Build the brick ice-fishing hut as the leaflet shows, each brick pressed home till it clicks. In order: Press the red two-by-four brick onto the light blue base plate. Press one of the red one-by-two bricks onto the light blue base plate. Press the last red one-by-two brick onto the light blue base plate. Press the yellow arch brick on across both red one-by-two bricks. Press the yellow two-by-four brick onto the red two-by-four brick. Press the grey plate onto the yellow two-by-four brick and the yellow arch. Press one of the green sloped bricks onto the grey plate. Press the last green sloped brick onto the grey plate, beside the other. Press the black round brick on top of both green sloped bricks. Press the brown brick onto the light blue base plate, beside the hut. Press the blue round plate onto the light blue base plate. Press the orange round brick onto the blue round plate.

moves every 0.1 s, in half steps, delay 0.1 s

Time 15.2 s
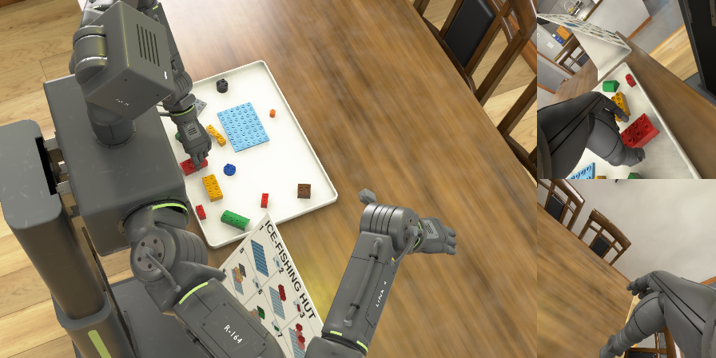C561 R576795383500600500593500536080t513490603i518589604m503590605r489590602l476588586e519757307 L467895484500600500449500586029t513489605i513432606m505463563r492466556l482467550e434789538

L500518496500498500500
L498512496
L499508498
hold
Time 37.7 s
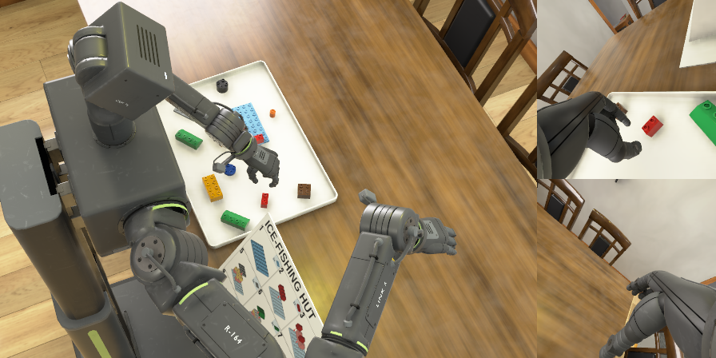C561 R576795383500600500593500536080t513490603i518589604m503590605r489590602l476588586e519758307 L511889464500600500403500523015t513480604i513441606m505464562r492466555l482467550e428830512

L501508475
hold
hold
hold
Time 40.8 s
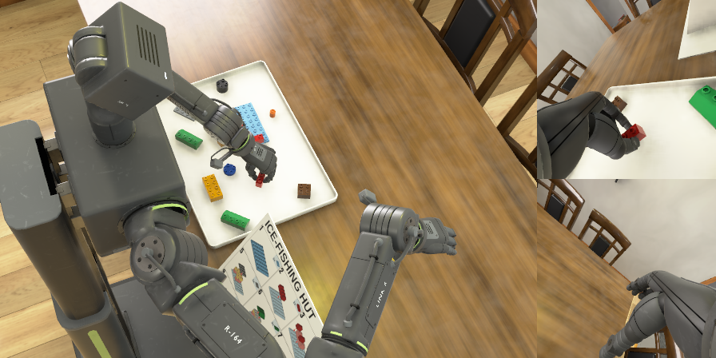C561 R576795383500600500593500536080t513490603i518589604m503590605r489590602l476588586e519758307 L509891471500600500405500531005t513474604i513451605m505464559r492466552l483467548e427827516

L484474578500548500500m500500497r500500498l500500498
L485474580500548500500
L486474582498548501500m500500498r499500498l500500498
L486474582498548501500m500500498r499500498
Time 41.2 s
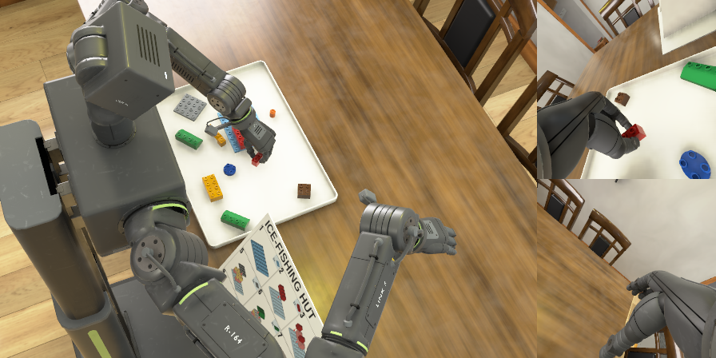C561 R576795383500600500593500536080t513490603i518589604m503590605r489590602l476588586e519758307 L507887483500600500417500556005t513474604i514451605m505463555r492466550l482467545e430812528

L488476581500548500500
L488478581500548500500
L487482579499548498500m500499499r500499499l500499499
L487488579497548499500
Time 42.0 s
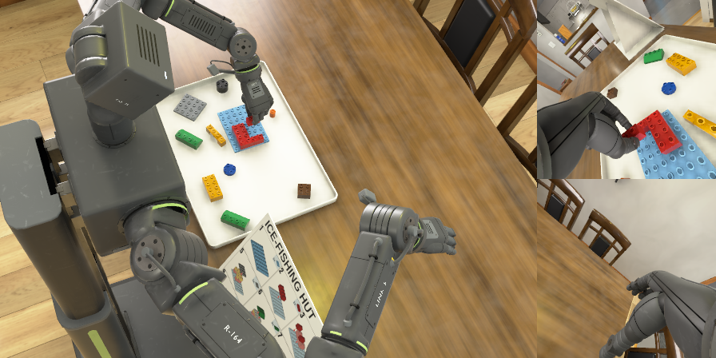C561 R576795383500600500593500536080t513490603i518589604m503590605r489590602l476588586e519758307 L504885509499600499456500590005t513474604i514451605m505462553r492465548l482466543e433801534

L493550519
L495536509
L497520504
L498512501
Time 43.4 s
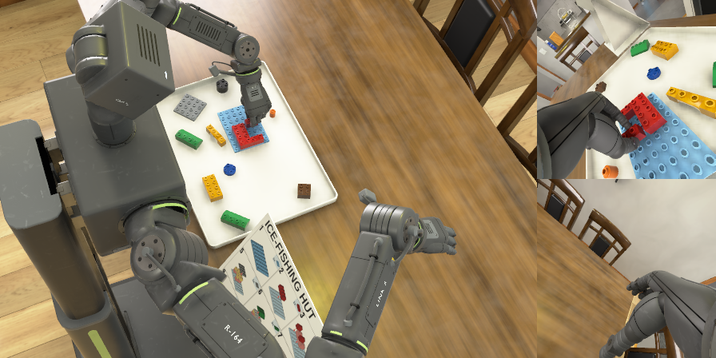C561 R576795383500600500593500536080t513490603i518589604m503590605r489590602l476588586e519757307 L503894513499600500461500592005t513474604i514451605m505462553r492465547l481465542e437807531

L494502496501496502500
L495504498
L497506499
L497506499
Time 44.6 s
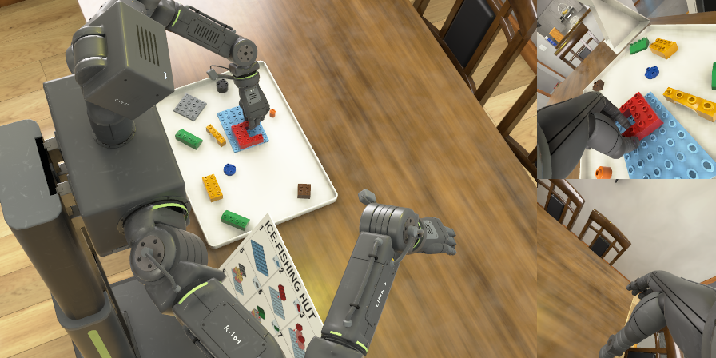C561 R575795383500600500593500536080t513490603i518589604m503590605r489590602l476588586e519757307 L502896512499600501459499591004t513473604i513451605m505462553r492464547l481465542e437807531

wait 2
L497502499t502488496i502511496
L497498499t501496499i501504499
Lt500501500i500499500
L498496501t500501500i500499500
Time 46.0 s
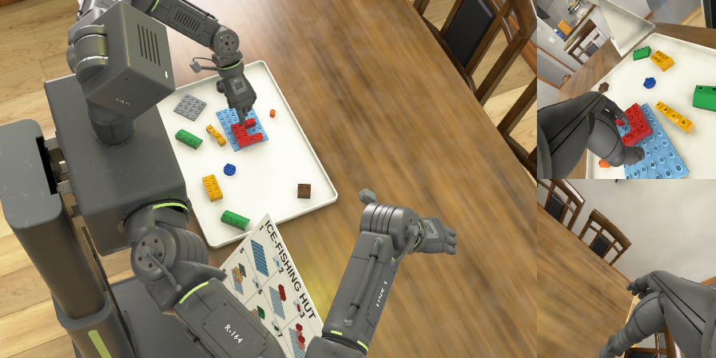C561 R576795383500600500593500536080t513490603i518589604m503590605r489590602l476588586e519757307 L491887513499600502448498586031t513491604i513431606m505464557r492465551l482467545e424797536

L444522456t500507500r500501503l500500503
L468530475497488499500
L486524489r500500501
hold
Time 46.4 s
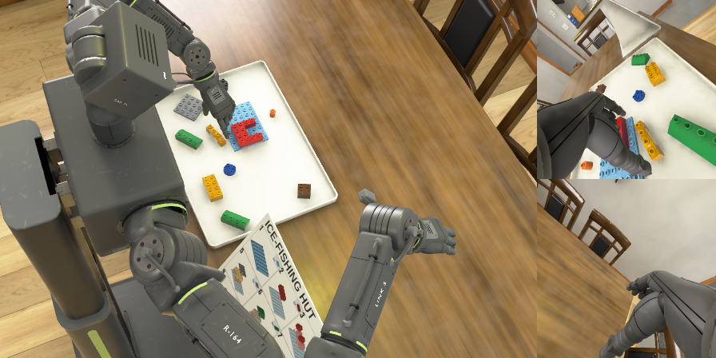C561 R575795383500600500593500536080t513490603i518589604m503590605r489590602l476588586e519757307 L481889506500600501436499577051t513504604i512417606m505464562r492466554l482468549e417792536

hold
hold
L499500498
Ll500500501
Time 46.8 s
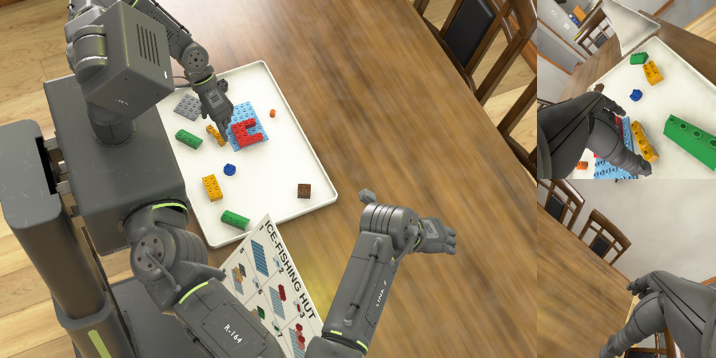C561 R576795383500600500593500536080t513490603i518589604m503590605r489590602l476588586e519757307 L480890505500600500436500577051t513504605i512417606m505464562r492466555l482467549e417793536

L500504500
L500512500
L500524500
L499534498
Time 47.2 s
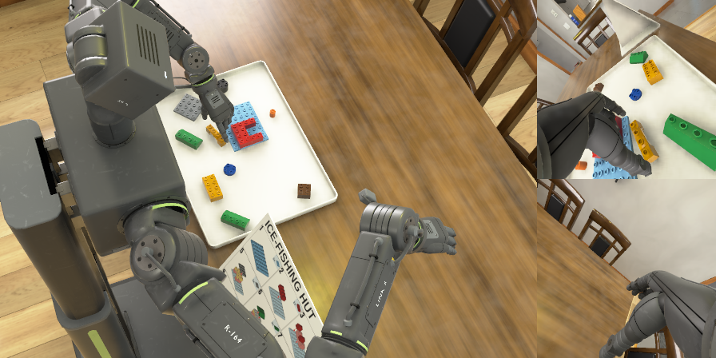C561 R576795383500600500593500536080t513490603i518589604m503590605r489590602l476588586e519757307 L480892505500600500436500577051t513504605i512417606m505464562r492466555l482467550e417794535

L497536499
L499532498e513520496
L498522501
hold
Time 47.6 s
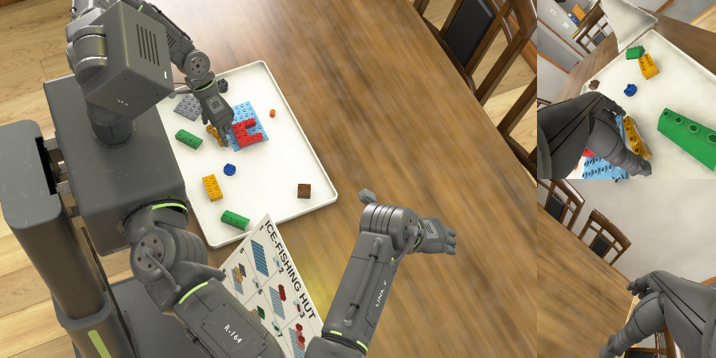C561 R576795383500600500593500536080t513490603i518589604m503590605r489590602l476588586e519757307 L480897505500600500436500577051t513504605i512417606m505464562r492466555l482467550e419798534

hold
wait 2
L499498498t500497500i500501500
L501498497t500495500i500503500
Lt500495500
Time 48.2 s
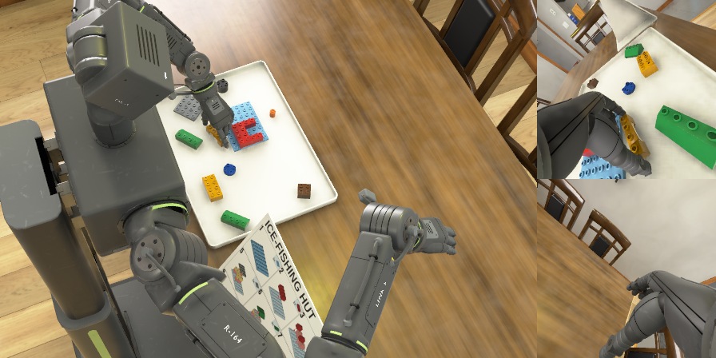C561 R576795383500600500593500536080t513490603i518589604m503590605r489590602l476588586e519758307 L480898505500600500436500577050t513504605i512418606m505464562r492466555l482467550e420799534

L501500497t500496500i500503500
L500500496t500496500i500503500
L500498496t500496500
L501488497t500496500i500503500
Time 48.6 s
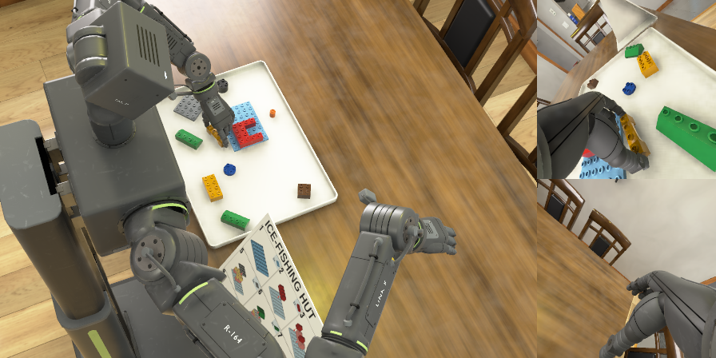C561 R576795383500600500593500536080t513490603i518589604m503590605r489590602l476588586e519758307 L481898505500600500436500577043t513498605i513422606m505464562r492466555l482467550e420799534

L504472500t500499500i500501500
L521452503500506500500t500492500i500507500m500500499r500500499l501500499
L542436509500514500500t501486500i501514501m500500497r500500497l501500498
L575440513500526500500t501483499i501516500
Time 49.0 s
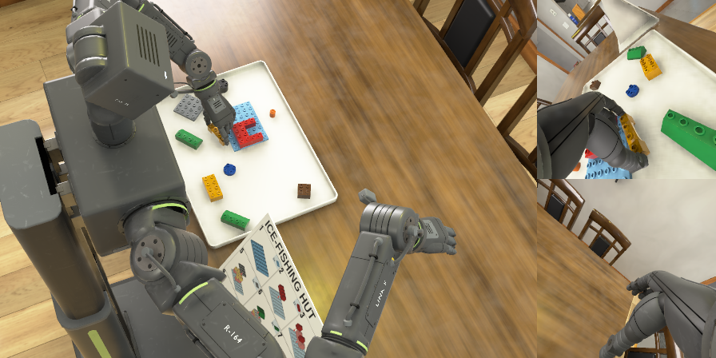C561 R576795383500600500593500536080t513490603i518589604m503590605r489590602l476588586e519758307 L482895505500600500436500577041t513496604i513423606m505464562r492466555l482467550e420797535

L600456519500536500500t500483499i501517500m500500497l501500498
L610476521500538500500m500500497r500500498l501500498
L600492519500534500500r500500498
L572504512500524500500t501483499m500500497r500500498l500500498
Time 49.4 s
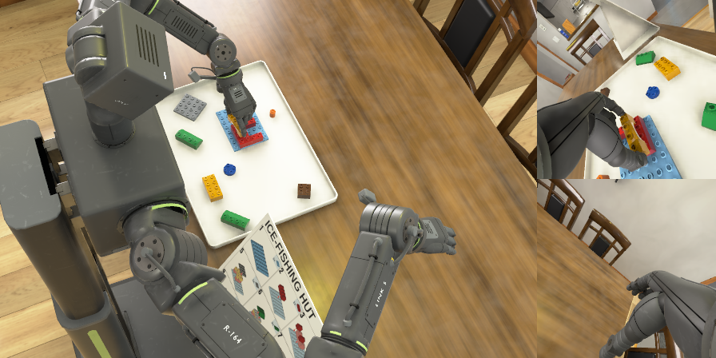C561 R576795383500600500593500536080t513490603i518589604m503590605r489590602l476588586e519758307 L496887507500600500450500587039t513495605i513424606m505464558r492466552l483467547e428799535

L541512507
L517514503m500500498r500500498l500500498
L505512502
Lm500499498r500499498l500499498
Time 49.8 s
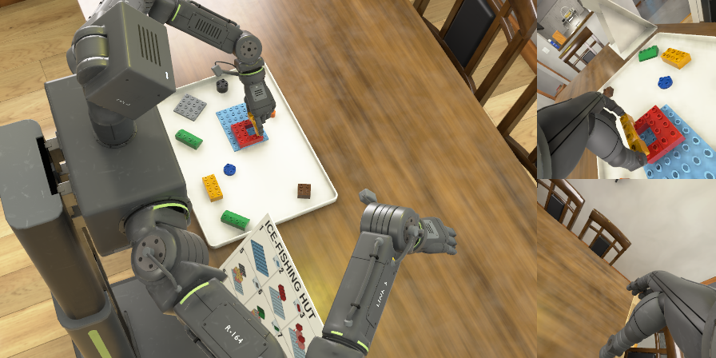C561 R576795383500600500593500536080t513490603i518589604m503590605r489590602l476588586e519758307 L505889509500600500460500591039t513495605i513424606m505464555r492466550l482467545e436805533

hold
hold
hold
Lr499499499l500499499
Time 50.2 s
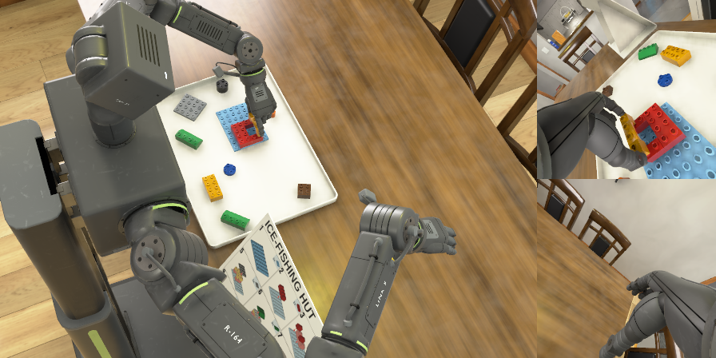C561 R576795383500600500593500536080t513490603i518589604m503590605r489590602l476588586e519758307 L506890509500600500460500591039t513495605i513424606m505463553r492465548l482466544e437805532

hold
L497500499
L496502500
L496504502499500498500
L496506502
L497506499
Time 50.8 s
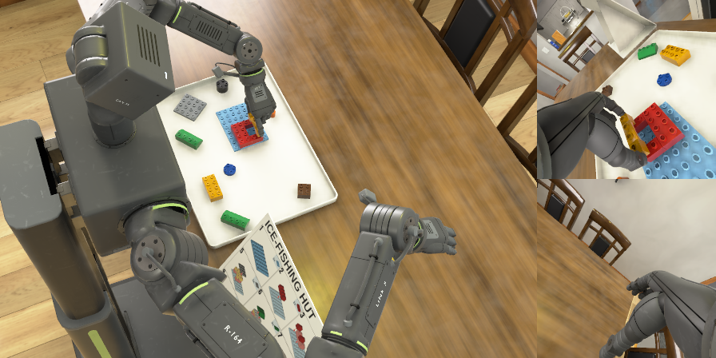C561 R576795383500600500593500536080t513490603i518589604m503590605r489590602l476588586e519758307 L506890509500600500460500591039t513495605i513424606m505463553r491465547l482465543e437806532

L497508499
hold
hold
hold
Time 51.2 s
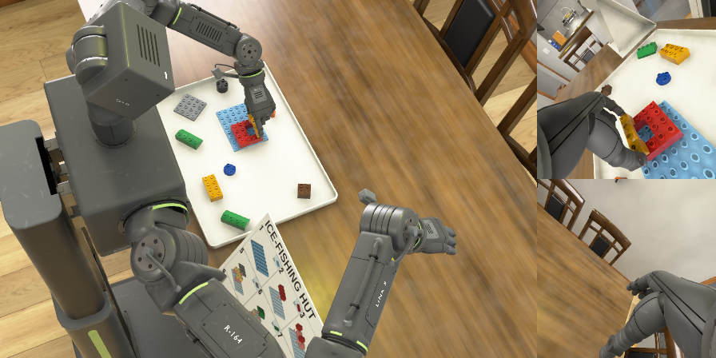C561 R576795383500600500593500536080t513490603i518589604m503590605r489590602l476588586e519758307 L505891509500600500460501591039t513495605i513424606m505463553r491465547l482465543e437806532

L497506499t502482498i501519499r500499499l500499500
L498510501t502480498i501520499
L500512500
L500514500
hold
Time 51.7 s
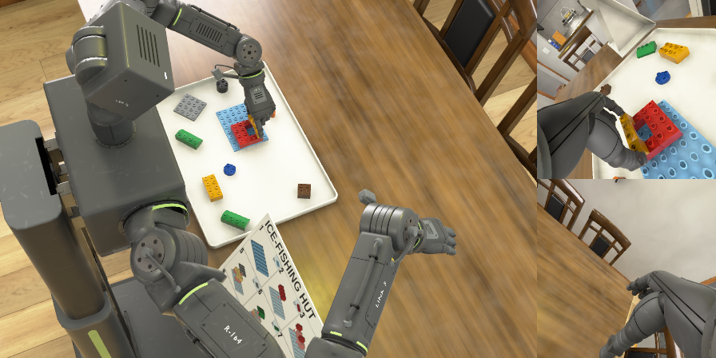C561 R576795383500600500593500536080t513490603i518589604m503590605r489590602l476588586e519758307 L505892509500600500460501591039t513494604i513424606m505463553r491464547l481465543e437807531

L497510499
hold
hold
L497504499t501490500i501510500e505496502
L497498499t500499500i500500501
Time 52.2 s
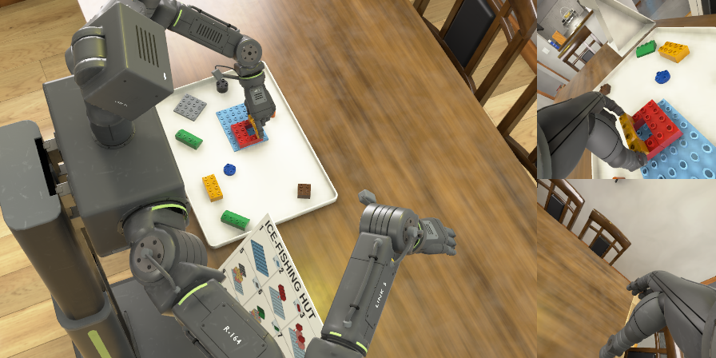C561 R576795383500600500593500536080t513490603i518589604m503590605r489590602l476588586e519758307 L506892509501600500460500591039t513495604i513424606m505463553r491464547l481465543e438807531

L497496499t500501500i500499500
L497494499t500502500i500499500
L498486496t500502500i500499500
L494476492t500503500i500498500
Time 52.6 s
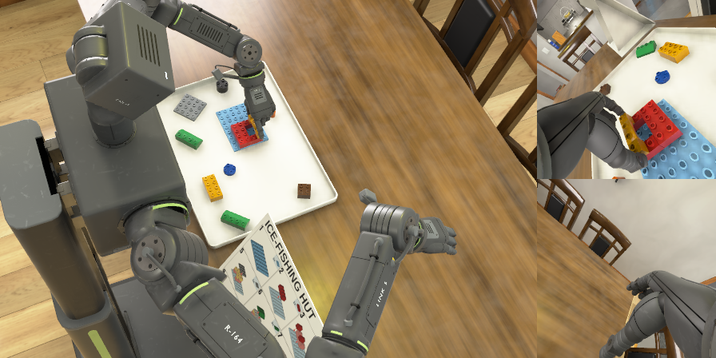C561 R576795383500600500593500536080t513490603i518589604m503590605r489590602l476588586e519758307 L505892509500600500460500591042t513497604i512422606m505463553r491464547l481465543e438806532

L483464473t500507500i500495500m500501503r500501503l501502502
L469460448500502500500i500496500m500500505l500501502
L452468423m500500505r500502506l500501504
L440480402500502500500m500500505r500500504l500501502
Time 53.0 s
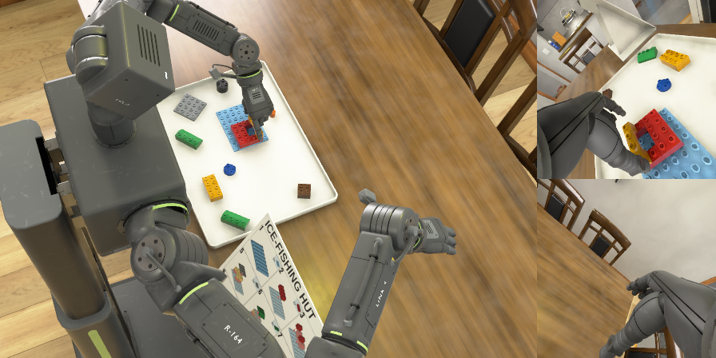C561 R576795383500600500593500536080t513490603i518589604m503590605r489590602l476588586e519758307 L503888506500600500460500592051t513503604i512417606m505463556r491465549l482466544e435803533

L434490390500502500500m500500504r500500503l501502503
L430496385m500500503r500500502l501501503
L430502382498504501500m500500502l501501502
L430506385r500500502
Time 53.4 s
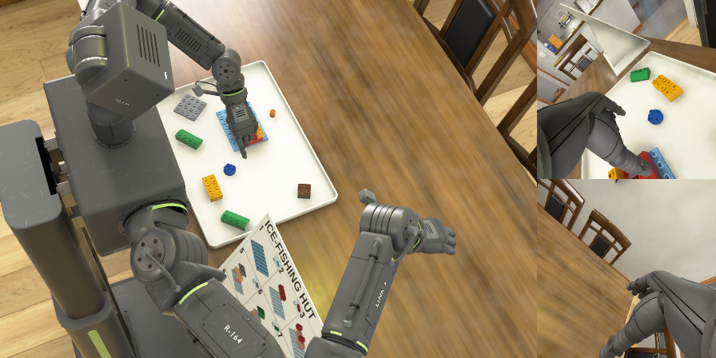C561 R576795383500600500593500536080t513490603i518589604m503590605r489590602l476588586e519758307 L493885490500600501461499592052t513504604i512417606m505463561r491465553l482468548e429800535

L435512392r500500501l500500501
L441518404
L458522431r500501501
L475524457500502500500
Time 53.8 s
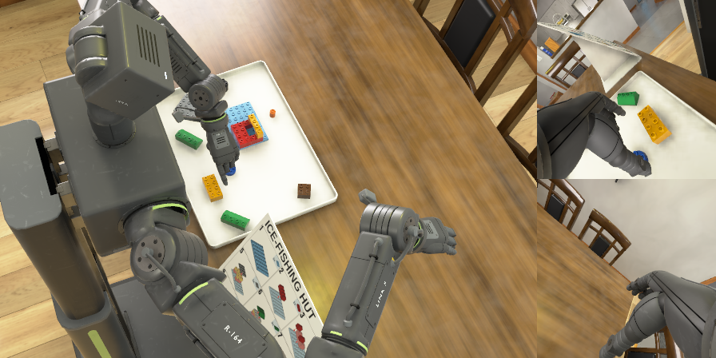C561 R576795383500600500593500536080t513490603i518589604m503590605r489590602l476588586e519758307 L482887472500600501462499592052t513504604i512417606m505463562r492465555l482468549e427804533

L488518479
hold
L496504497
hold
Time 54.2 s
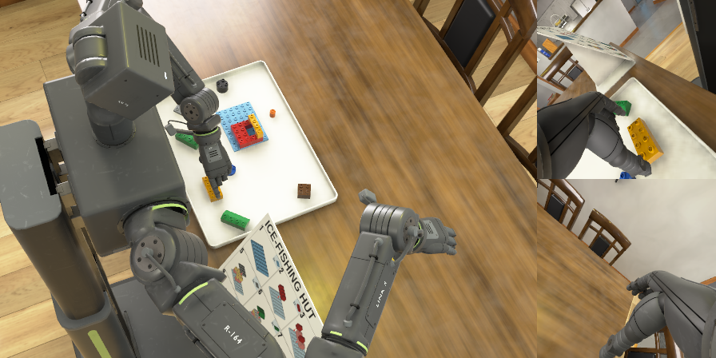C561 R576795383500600500593500536080t513490603i518589604m503590605r489590602l476588586e519758307 L479890467500600500463499593052t513504604i512417606m505463562r492466556l482468550e427807531

hold
hold
L500508500
L501516502
L501528502499500498500
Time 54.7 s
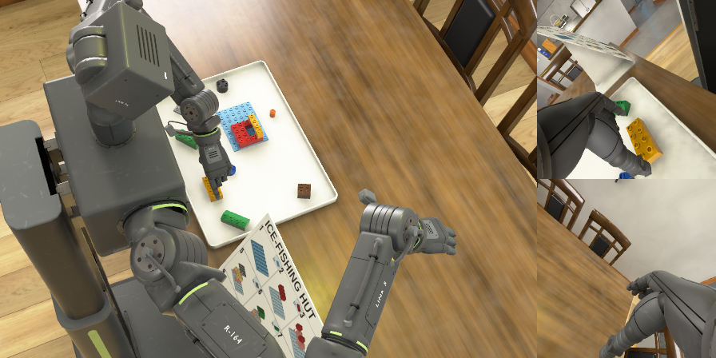C561 R576795383500600500593500536080t513490603i518589604m503590605r489590602l476588586e519758307 L479891467500600500463500593052t513504604i512417606m505463562r492466556l482468550e427807531

L499534503
L498532501
L497526499
hold
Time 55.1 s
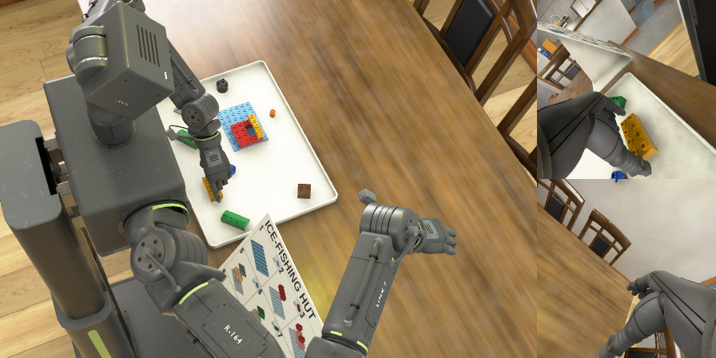C561 R576795383500600500593500536080t513490603i518589604m503590605r489590602l476588586e519758307 L480896467500600500463500593052t513504604i512417606m505463562r492466556l482468550e428809530

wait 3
L498500501t500497500
Lt500494500i500503500
L497500504
Lt500495500
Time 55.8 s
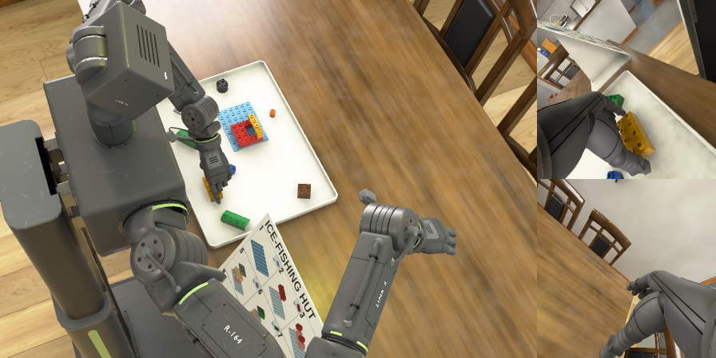C561 R576795383500600500593500536080t513490603i518589604m503590605r489590602l476588586e519758307 L479898467500600500463500593048t513501604i512418606m505463562r492466556l482468550e428810529

L497500504t500495500i500503499
L497498504t500495500
L498486505t500495500i500504500
L503474510t500497501
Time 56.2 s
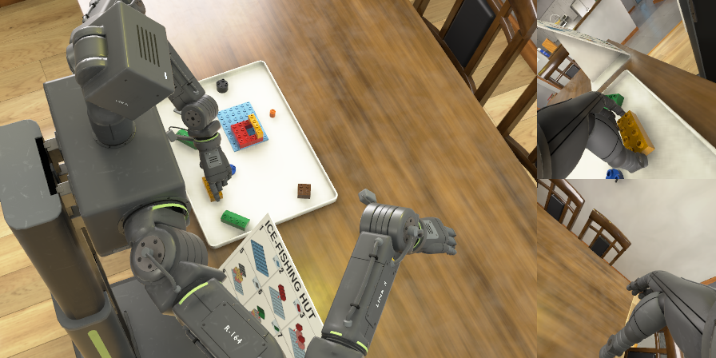C561 R576795383500600500593500536080t513490603i518589604m503590605r489590602l476588586e519758307 L479898468500600500463500593041t513496604i512422605m505463562r492466556l482468550e428810530

L513460532t500491500i500510501m500500498r500500498l500499499
L526452559500498500500t501485499i501517500m500500497l501500498
L539456590t501483499i501517501r500500497
L548462610t501483499i501518500m500500497l501500498
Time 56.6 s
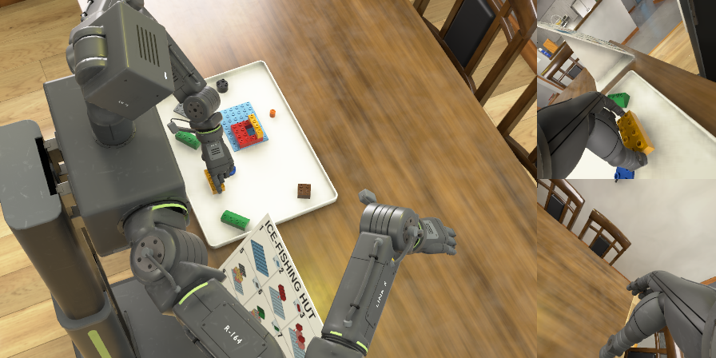C561 R576795383500600500593500536080t513490603i518589604m503590605r489590602l476588586e519758307 L481893472500600500463500593039t513494605i512423605m505463561r492466554l482467549e428806532

L554470623499498498500r500500498l501500498
L554476627499496498500m500500497r500500498
L552486617r500500498l500500498
L544494601e521496503
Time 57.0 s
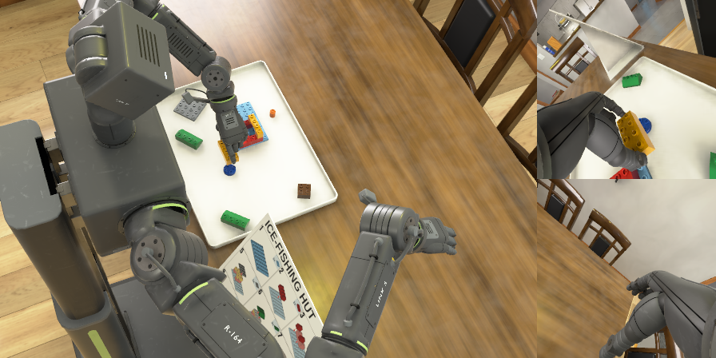C561 R576795383500600500593500536080t513490603i518589604m503590605r489590602l476588586e519758307 L490888491500600500461500592039t513495605i512424606m505463557r492467552l483467546e428800535

L531502569m500500498r500500498l500500498
L517510541
L507512519
L502510508m500499498r500499498l500499499
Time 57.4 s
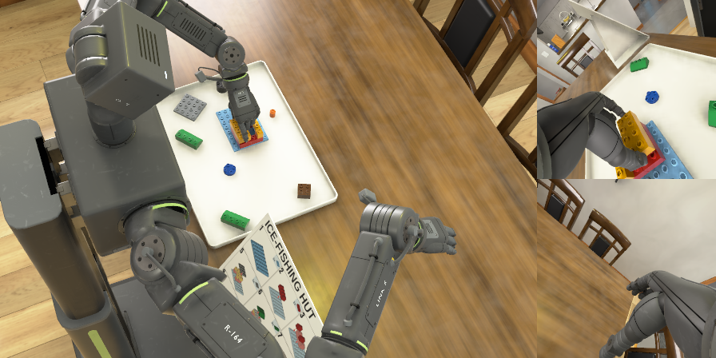C561 R576795383500600500593500536080t513490603i518589604m503590605r489590602l476588586e519758307 L496888504501600499461501592039t513495605i512424606m505463555r492467550l482467544e430800535

hold
hold
hold
hold
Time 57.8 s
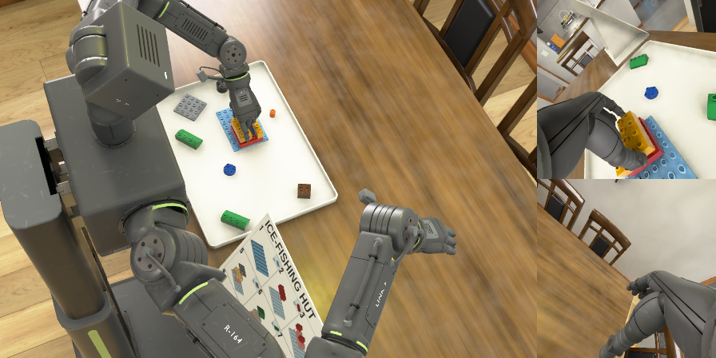C561 R576795383500600500593500536080t513490603i518589604m503590605r489590602l476588586e519758307 L497889505501600500460500592039t513495605i512424606m505462553r492466548l482466543e431801535

L497502499
L497506499501500502500
L497508499
L497508499
L497506499
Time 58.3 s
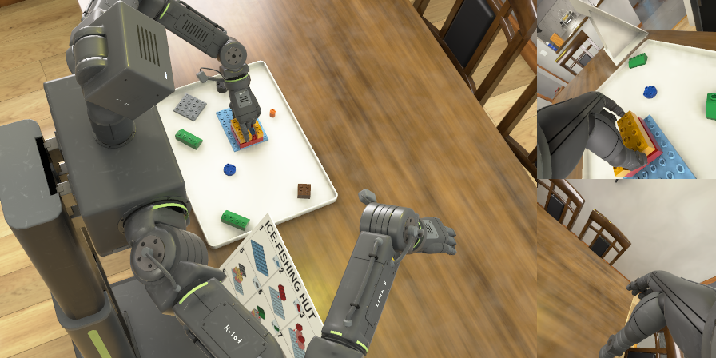C561 R576795383500600500593500536080t513490603i518589604m503590605r489590602l476588586e519758307 L496890505500600500460500592039t513495605i512424606m505462553r492466548l482466543e431801534

L497506499
hold
hold
L498502501
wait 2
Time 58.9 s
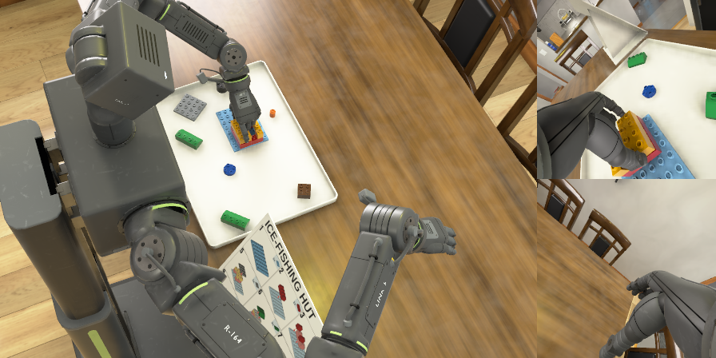C561 R576795383500600500593500536080t513490603i518589604m503590605r489590602l476588586e519758307 L496891505500600500460500592039t513495605i512424606m505462553r492466548l482466543e432802534

L498506501t500478498i502521499r500499499l500499500
L498512501t501468494i503532496
L497516499t502466493i503534495
L497522499t502466493r499499500
L497524499
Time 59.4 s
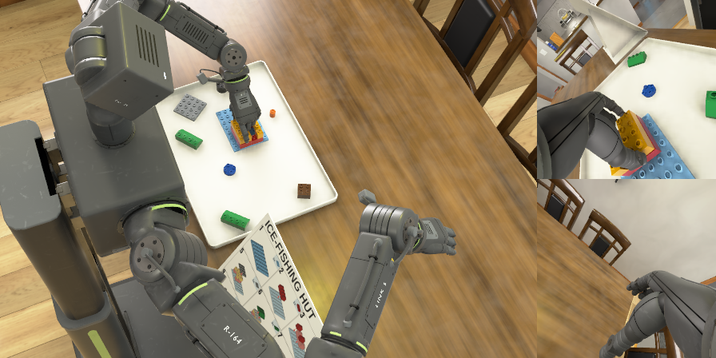C561 R575795383500600500593500536080t513490603i518589604m503590605r489590602l476588586e519757307 L496891505500600500460500592038t512494605i512424606m505462553r492465547l482465543e432802534

L497528499
hold
hold
hold
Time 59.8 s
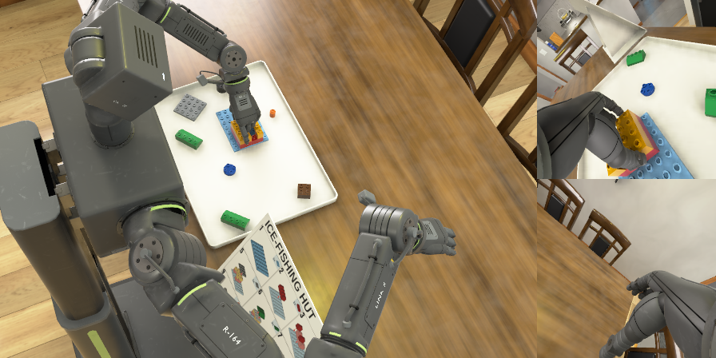C561 R575795383500600500593500536080t513490603i518589604m503590605r489590602l476588586e519757308 L496893505500600500460500592038t512494604i512424606m505462553r491464547l482465543e432803533

hold
L497508499t501482499i501517500
L497498499500500500500t500501500i500501500
L497496499i500499500
L497494499t500501500i500498500
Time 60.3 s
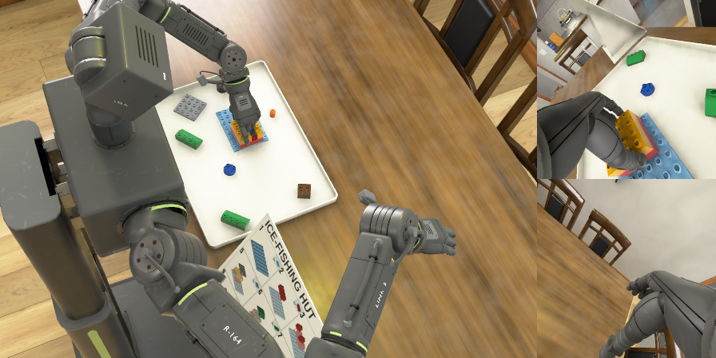C561 R576795383500600500593500536080t513490603i518589604m503590605r489590602l476588586e519758308 L496893505500600500460500592041t512496604i512423605m505462553r491464547l482465543e432803533

L497484499t500501500i500498500
L494472501t500502500i500498500
L480458509500498500500t500510500i500493500m500501503r500500501l500500501
L464450522500492500500t500508500m500500505r501503503l500501504
